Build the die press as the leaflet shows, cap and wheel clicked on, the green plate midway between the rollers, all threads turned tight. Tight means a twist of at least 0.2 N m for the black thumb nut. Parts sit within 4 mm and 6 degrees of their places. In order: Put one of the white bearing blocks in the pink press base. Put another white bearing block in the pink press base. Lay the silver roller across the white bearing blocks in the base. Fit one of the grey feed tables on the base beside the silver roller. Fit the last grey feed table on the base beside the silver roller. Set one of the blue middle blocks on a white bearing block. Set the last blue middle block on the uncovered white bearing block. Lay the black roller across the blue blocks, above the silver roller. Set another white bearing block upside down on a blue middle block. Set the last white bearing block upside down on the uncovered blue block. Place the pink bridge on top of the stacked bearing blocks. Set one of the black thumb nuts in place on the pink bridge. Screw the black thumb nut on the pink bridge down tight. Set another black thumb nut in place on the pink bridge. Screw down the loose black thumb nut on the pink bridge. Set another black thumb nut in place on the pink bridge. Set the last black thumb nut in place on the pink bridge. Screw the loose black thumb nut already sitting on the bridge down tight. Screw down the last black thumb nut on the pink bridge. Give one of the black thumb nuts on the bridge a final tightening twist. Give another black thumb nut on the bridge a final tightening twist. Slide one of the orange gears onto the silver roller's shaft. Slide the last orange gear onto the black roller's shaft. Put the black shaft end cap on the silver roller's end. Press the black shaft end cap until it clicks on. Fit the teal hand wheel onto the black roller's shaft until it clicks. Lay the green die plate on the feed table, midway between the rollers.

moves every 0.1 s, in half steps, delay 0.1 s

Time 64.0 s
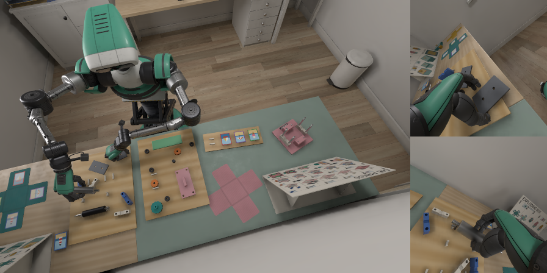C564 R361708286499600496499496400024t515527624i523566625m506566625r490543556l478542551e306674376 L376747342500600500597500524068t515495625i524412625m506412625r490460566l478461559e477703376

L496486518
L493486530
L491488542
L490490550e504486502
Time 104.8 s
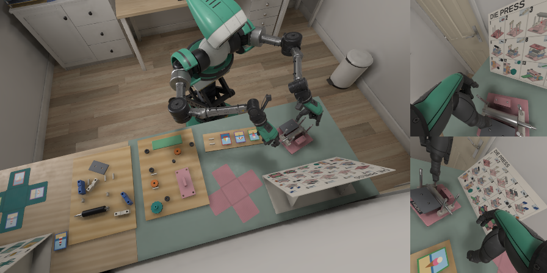C564 R568718349502600500574499433069t515505624i524589625m506589626r490540566l478539559e466688372 L623713369503598482404508528055t515502624i515407627m506457575r490460566l479461559e608682469

R480470507501534502500 L537488490493468510500t500486501i500505501m500500497r500500497l500500497
R482476506500530503500 L531490492493474508500t500486501i500509501m500500497
R486482505500522500500 L521494495496480505500i500509501m500500497r500500497
R492490503500512500500 L510496497498488504500t500512499i500492497m500500502r500500503l500501503
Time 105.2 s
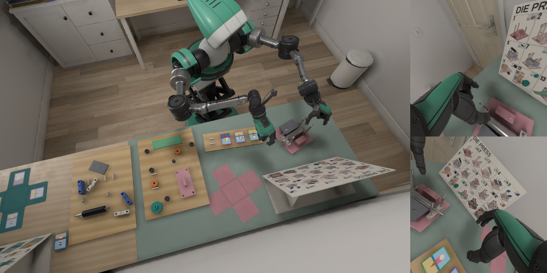C564 R564712350501600500555500416069t515505624i524589625m506589626r490540566l478539559e467684373 L631711367500597477400501504041t515490625i515411628m506457572r490460564l479460557e603682463

Li500490497r500500502l500501502
L500498500499500498500l500500502
Lr500500501l500500501
hold
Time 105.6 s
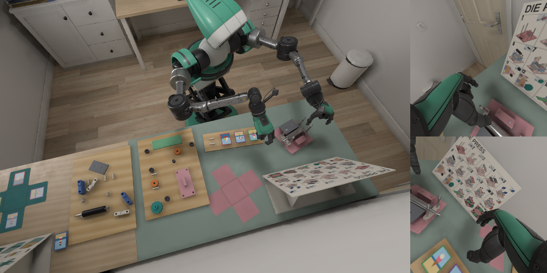C564 R563710351501600500550500413069t515505624i524589625m506589626r490540566l478539559e467683373 L632711366500597476400500499055t515501625i515405625m506457574r490460565l479461559e602682461

hold
B500498498
B500492490
R497498500 B500483479
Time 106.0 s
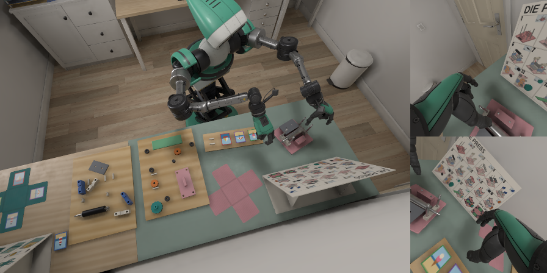C564 R563710351501600500550500413069t515505624i524589625m506589626r490540566l478539559e467683373 L632711366500597476400500499056t515502624i515404625m506457574r490460566l479461560e602682461

B500474468
B499465458
B498457448
B498451440
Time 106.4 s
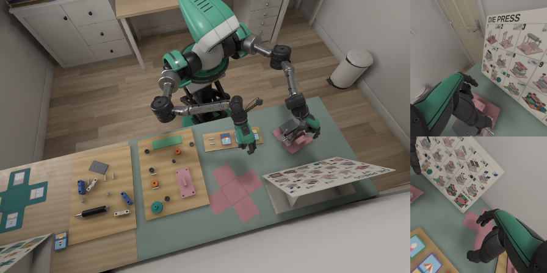C564 R542710339500600500542500409069t515505624i524589625m506589626r490540566l478539559e448683370 L612711348498597476400500508056t515502624i515404625m506457574r490460566l479461560e590682446

B497446433
B497442428
B496439424
B496437421
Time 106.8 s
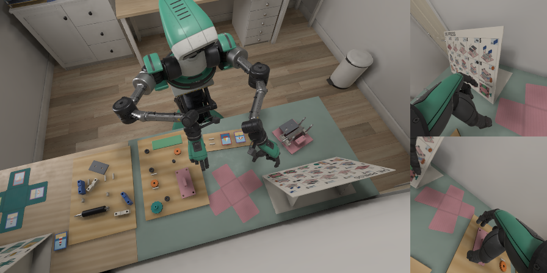C564 R491710321500600500523500403069t515505624i524589625m506589626r490540566l478539559e405683370 L562711316493597477404500528056t515502624i515404625m506457574r490460566l479461560e559682416

B496436420
B496436421
B496438424
B496442428
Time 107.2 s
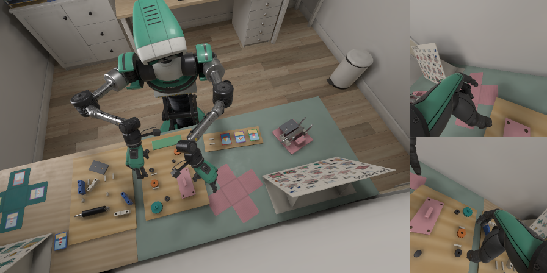C564 R419711313501600500497500400069t515505624i524589625m506589626r490540566l478539559e355683381 L486711289487597480415500552056t515502624i515404625m506457574r490460566l479461560e516682389

B497447434
B498452441
B499459449
B499466458
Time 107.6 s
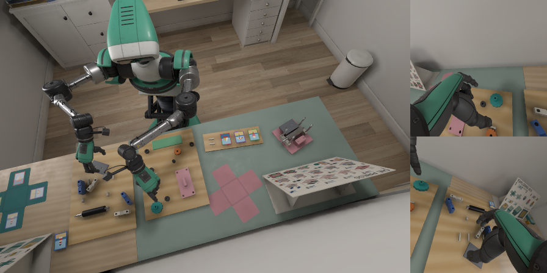C564 R366710320501600500478500402069t515505624i524589625m506589626r490540566l478539559e315683399 L428711284484597482426500567056t515502624i515404625m506457574r490460566l479461560e475682375

B500475468
B500483480
B500492491
hold
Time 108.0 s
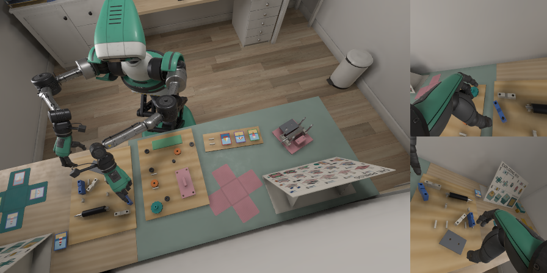C564 R344710326501600499470500405069t515505624i524589625m506589626r490540566l478539559e297683411 L402711285483597484432500573057t515502624i515404625m506457574r490460566l479461560e453682371

L507500500
hold
hold
hold
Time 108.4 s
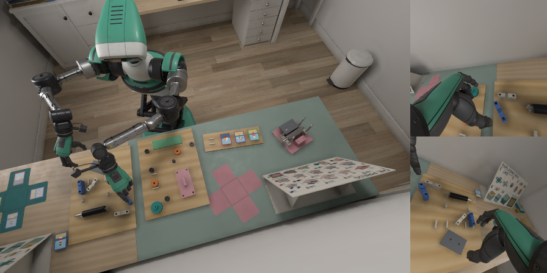C564 R345710325500600500470500405069t515505624i524589625m506589626r490540566l478539559e297683411 L403711284482597484432500573057t515502624i515404625m506457574r490460566l479461560e453682371

hold
hold
hold
hold
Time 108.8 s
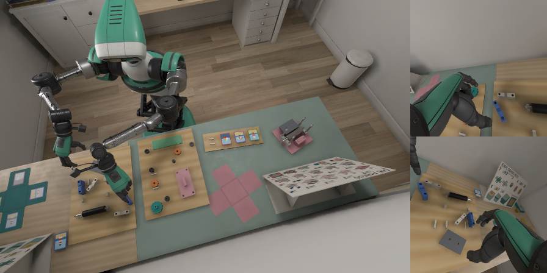C564 R345710325500600500470500405069t515505624i524589625m506589626r490540566l478539559e297683412 L403711284482597484432500573057t515502624i515404625m506457574r490460566l479461560e453682371

R500516500 L494524502
R502538499 L490552503
R503566498 L486578501
R503584498500498500500 L483586500
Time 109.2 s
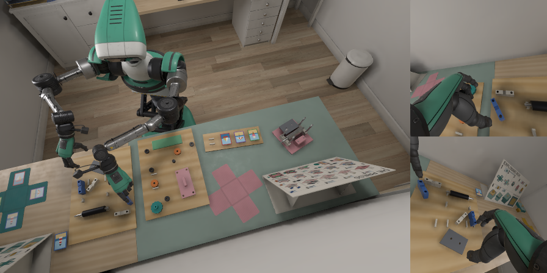C564 R345716325500600499470500405069t515505624i524589625m506589626r490540566l478539559e296685411 L401718285482597484432500573057t515502624i515404625m506457574r490460566l479461560e453685370

R503588498 L484570502
R503576498500498500500e497524500 L490544503
R502552499 L497518502
R503530500 L500504503
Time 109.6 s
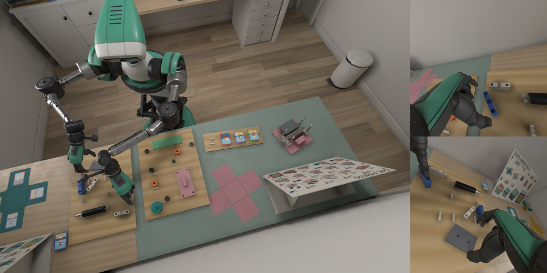C564 R346733324500600500471500404069t515505624i524589625m506589626r490540566l478539559e295692411 L399732285482597484432500573057t515502624i515404625m506457574r490460566l479461560e453692369

R501516502
hold
hold
hold
hold
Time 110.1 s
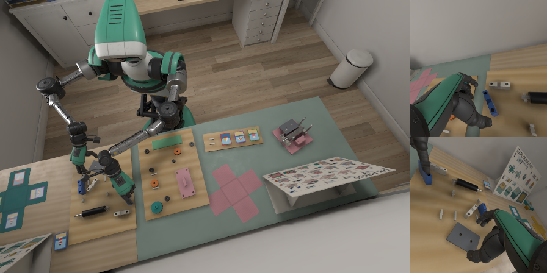C564 R346736324500600500471500404069t515505624i524589625m506589626r490540566l478539559e295693412 L399732285482597484432500573057t515502624i515404625m506457574r490460566l479461560e453692369

hold
R500508500
R500518500
R500534500
R500542500
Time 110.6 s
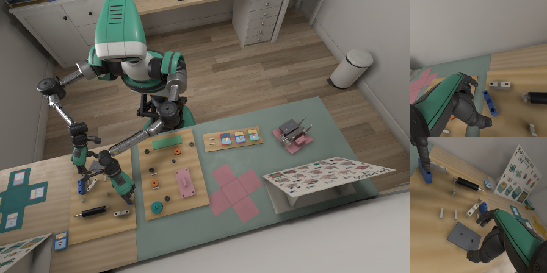C564 R346739324500600499471500404069t515505624i524589625m506589626r490540566l478539559e295694412 L399732285482597484432500573057t515502624i515404625m506457574r490460566l479461560e453692369

R500540500
R501530502
R500518503
R498510501
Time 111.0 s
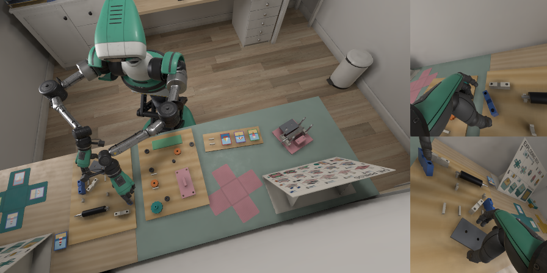C564 R346747324500600500471500404069t515505624i524589625m506589626r490540566l478539559e295698412 L399732285482597484432500573057t515502624i515404625m506457574r490460566l479461560e453692369

R500504500
hold
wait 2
Rt500505500i500495500m500495500
R500496500501500502500
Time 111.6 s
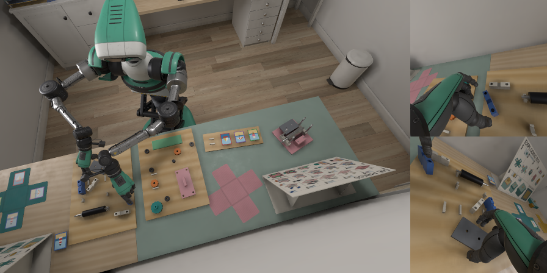C564 R346748324500600500471500404069t515505624i524589625m506589626r490540566l478539559e295698412 L399732285482597484432500573057t515502624i515404625m506457574r490460566l479461560e453692369

Rm500495500
Rt500504500i500495500m500495500
Rt500504500
R501500502t500505500m500497499
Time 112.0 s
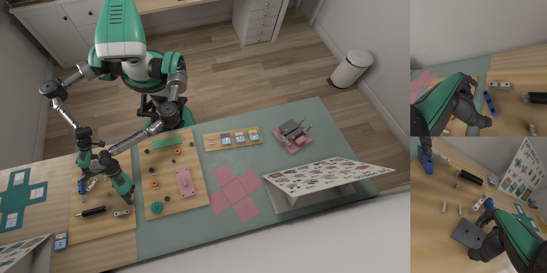C564 R346747324500600500471500404058t515510624i524583625m506583626r490540566l478539559e295698411 L399732285482597484432500573057t515502624i515404625m506457574r490460566l479461560e453692369

R510500503500496500500t501517498i499492499m500492498r500500498l501501498
R519500506500492500500t500502500i500498500m500498499r500500501l501500500
R533500508502488499500t501504500i500496500m500496500r500500499l500500499e505494494
R546502511502482499500t501503500i500496500m500495500r500500497l500500498e508494491
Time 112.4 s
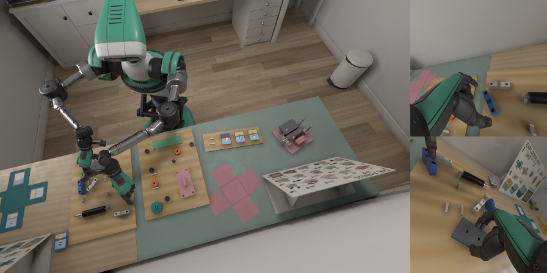C564 R347747324499600500473500404043t515519624i523577625m506578625r490540565l479539558e295698411 L399731285482597484432500573057t515502624i515404625m506457574r490460566l479461560e453692369

R554502512500480500500i500499500m500499500r500500497e512498489
R557504513500478500500i500497500m500496500r500500497l501501497e513500488
R560504513500478500500t500502500i500498500m500497500r500500497
R560504513500478500500t500501500i500499500m500497500r500501498l500501498
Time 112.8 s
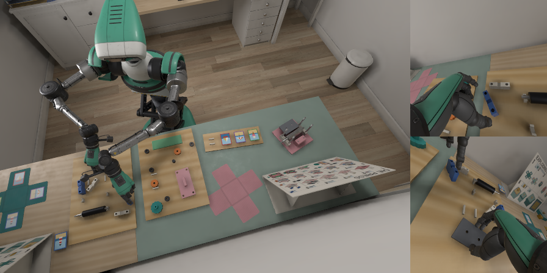C564 R358747327500600500487500401043t515519624i523576625m506577625r490540562l479540556e297697409 L399731285482597484432500573057t515502624i515404625m506457574r490460566l479461560e453692369

R560504513502478499500t500500499m500498500l500500499
R560504513502476499500t501500500r500500501l500500501
R560504513500476500500m500499500r500500502
R558504514500478500500l500499502
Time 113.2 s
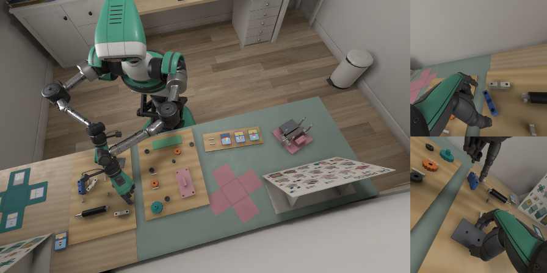C564 R370747329500600500504500400043t515517624i523574625m506576625r490541561l479540555e301698406 L399732285482597484432500573057t515502624i515404625m506457574r490460566l479461560e453692369

R555504514502480499500t500499500r500500502e521498485
R552504514502480499500i501501500l500500502e519496486
R540504510500484500500
R526504505500490500500t500498500i500505500m500505500r500500501l501500501
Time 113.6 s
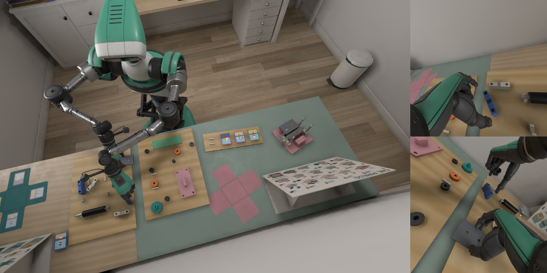C564 R382747332500600500519500402043t515517624i523574625m506575625r490541563l478539557e305697402 L399731285482597484432500573057t515502624i515404625m506457574r490460566l479461560e453692369

R514502502t500496500i500507500m500507500
Rt501492500i500510500m500510500r500500502l500500501
R501502502t501490500i500510500m500509500l500500502
Rt501490500m500507500
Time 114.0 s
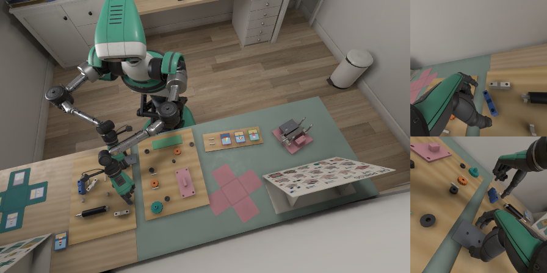C564 R385747333499600500523500403053t514514624i524582625m506582625r490541564l479539558e307698401 L399732285482597484432500573057t515502624i515404625m506457574r490460566l479461560e453692369

Rt501492500
Rt501494500
Rt500495500
R500500500
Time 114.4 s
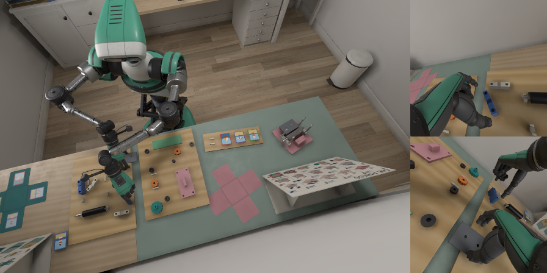C564 R386747333500600500523500403069t515505624i524588625m506588625r490541566l479539560e307698401 L399732285482597484432500573057t515502624i515404625m506457574r490460566l479461560e453692369

R500498500
R501494502t500499500
R507488502
R515484504t500501500
